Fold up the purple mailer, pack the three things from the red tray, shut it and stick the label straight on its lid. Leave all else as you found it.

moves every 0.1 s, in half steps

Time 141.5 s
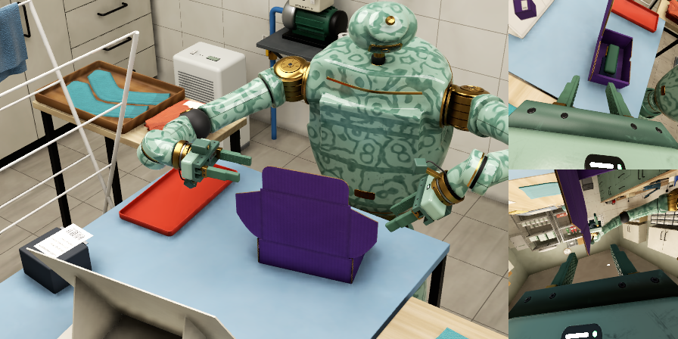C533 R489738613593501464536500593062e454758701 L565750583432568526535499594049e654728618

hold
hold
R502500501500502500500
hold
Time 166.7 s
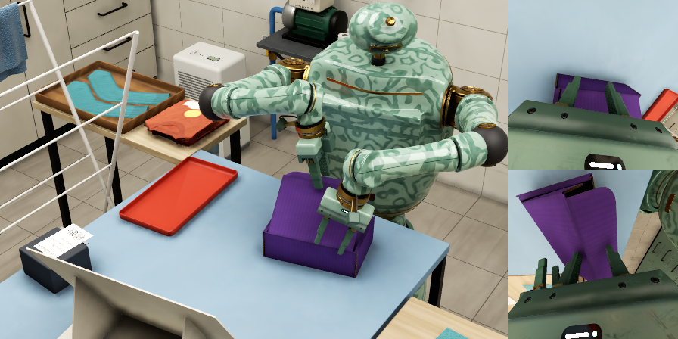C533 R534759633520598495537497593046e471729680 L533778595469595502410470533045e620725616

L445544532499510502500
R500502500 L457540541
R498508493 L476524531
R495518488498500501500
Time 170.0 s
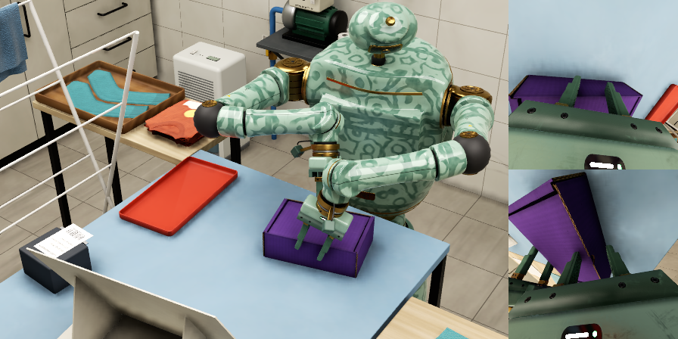C533 R537784639500587451542545579047e467742682 L524786601468595503412469537045e612730616

hold
hold
R477458508505492506491 L505482489500502500479
R450418513509482513500 L510466480
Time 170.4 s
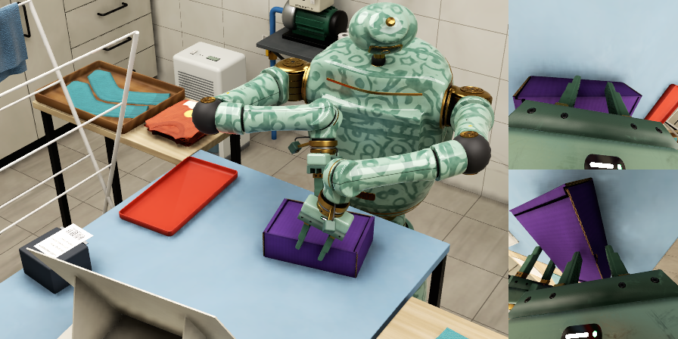C533 R534779640499588452538545581038e466740683 L525784600468595503413469537031e612730616

R421426508514468525500 L512456479
R396464499520454537500 L516456482
R381488492523446544500 L518456482
R382492490522446546500 L521456485
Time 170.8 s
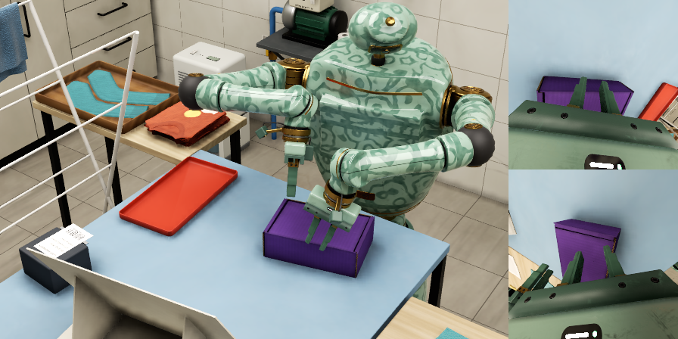C533 R512772639489592463498537593038e457729695 L528775596468595503413469537024e614725617

R384492491522446546500 L524458490
R382492490522444546500 L526458495500498500500
R382492489520446545500 L533468501
R381492488519446547500 L540476505501496498500
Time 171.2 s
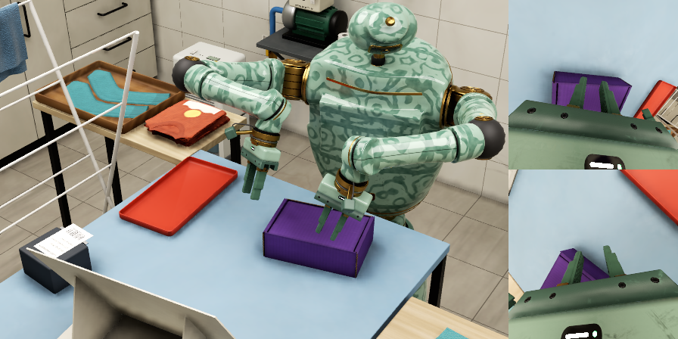C533 R488771637472591469453515587038e453722706 L534768595468595503412469536024e619721617

R382490489519446547500 L545486511502494499500
R381490486521444548500 L548490514502494499500e546486499
R383490487522446546500 L547494516501496498500e546484501
R384490485520446545500 L548494514501496498500
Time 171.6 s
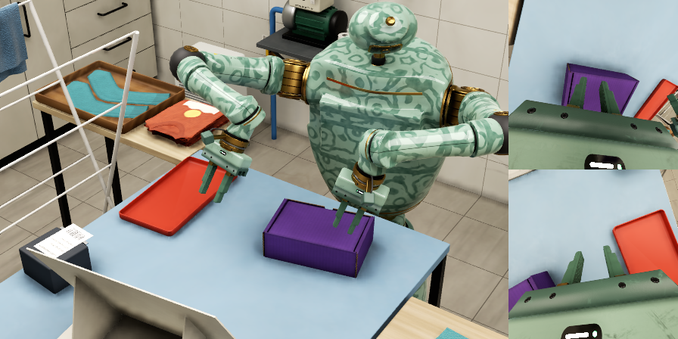C533 R463769634456584468423483561038e451718714 L544766598469595502410470533024e629718617

R384488485519444547500 L547492516502494499500
R384488483519444547500 L547494516503494497500
R384488483519446547500 L546492513501494496500
R382488482519444547500 L548492514501494496500
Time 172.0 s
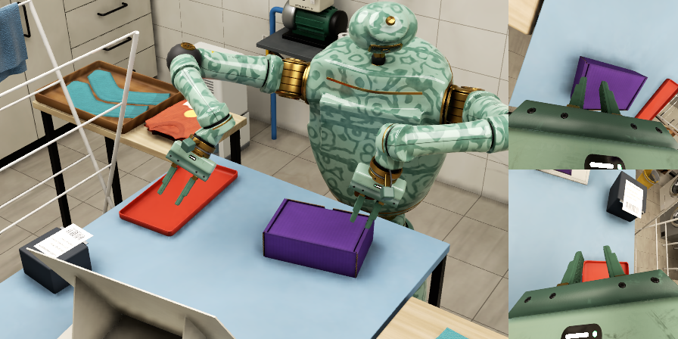C533 R438768631444573460417449523038e448719721 L554764600470595502408471528024e639717618

R387488481519444547500 L547494516502494499500
R389488480520446545500e490512533 L547494516502496499500
R387490480519444547500 L548494514501494498500
R387488480519444547500 L548492514501494496500
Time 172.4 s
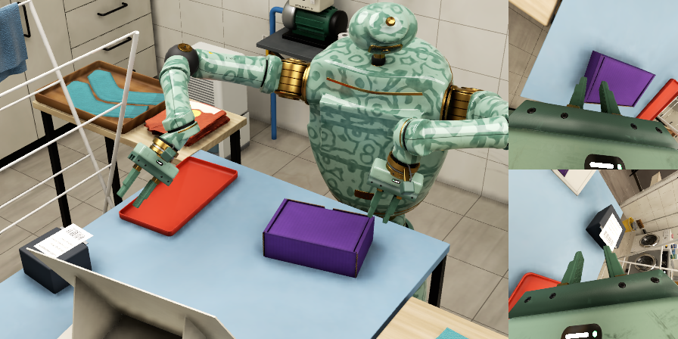C533 R415766627441561447437424484038e446722728 L564763603471596501407472524024e649717619

R389488482519444547500 L547492516501494496500
R397488482519446543500 L544494515502496499500
R436492490511466528500e493522502 L529496508502498499500
R474494495
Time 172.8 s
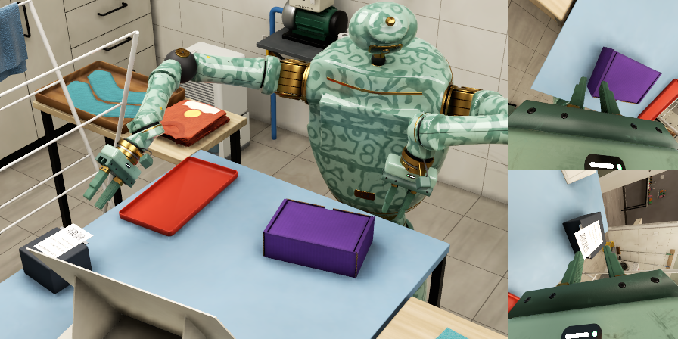C533 R398765624444554437464416460038e444727730 L571762605472596501406472521024e656717622

hold
hold
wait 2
R502498499
hold
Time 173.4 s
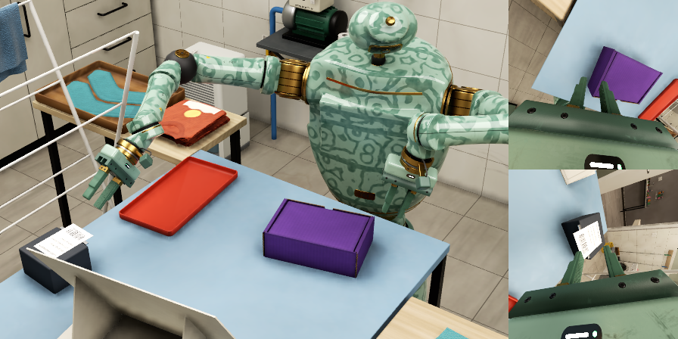C533 R397764624444553436465415460038e444727730 L571762606473596502406473521024e656716622

hold
hold
R494518498
R488538499
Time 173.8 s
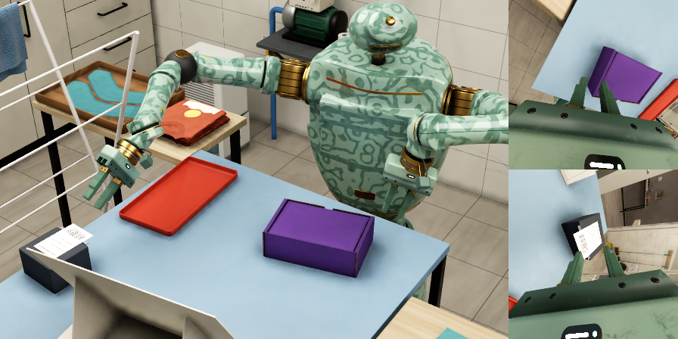C533 R397764624444553436465415460038e444728729 L571762606473596502406473521024e656716622

R486548498
R487544496
R486534492
R484524485
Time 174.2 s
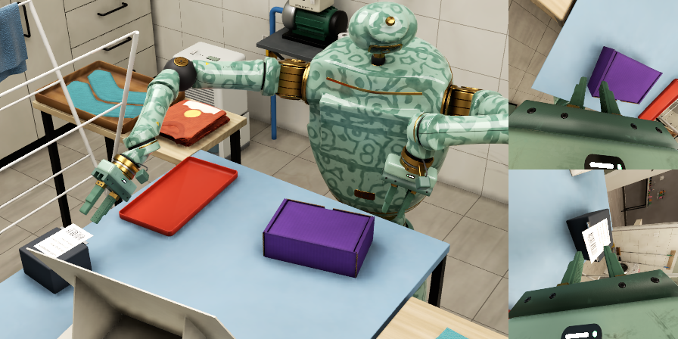C533 R394775622444553436465415460038e444732727 L571762606473596502406473521024e656716622

R484518483 L502500501
R484516483
R483516480
R484516483
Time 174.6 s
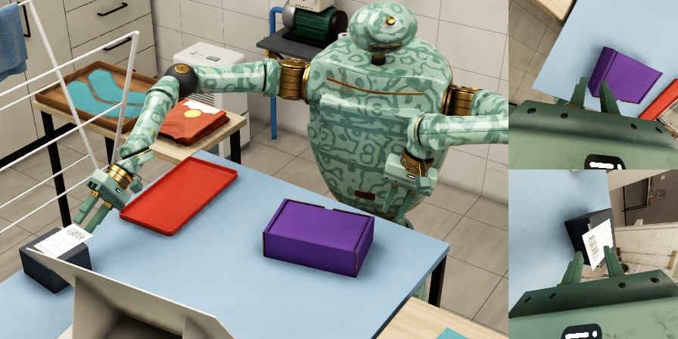C533 R390779618444553436465415460038e445734721 L571762606473596502406473521024e656716622

R489508488
hold
hold
hold
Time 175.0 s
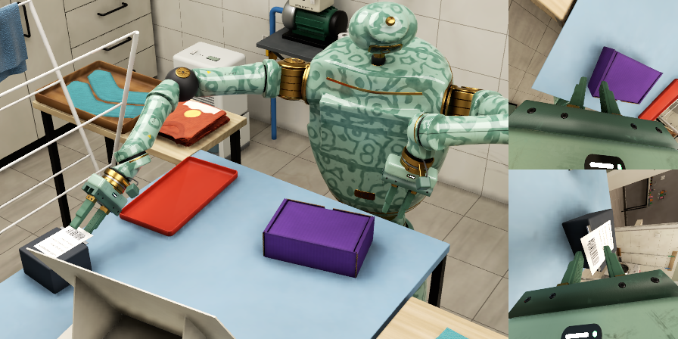C533 R389780617444553436465415460038e445735718 L571762606473596502406473521024e656716622

hold
hold
R501500502500500500493
hold
R500500500500500500493
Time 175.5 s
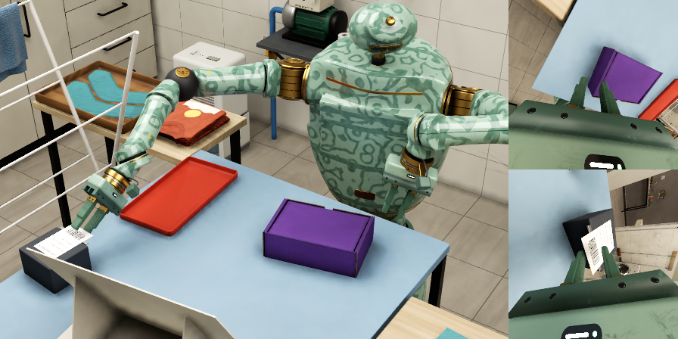C533 R389780617444553436465415460025e445735718 L571762605473596502406473521024e656717622

R500498500
R502498501500500500493
hold
R499498502500500500493
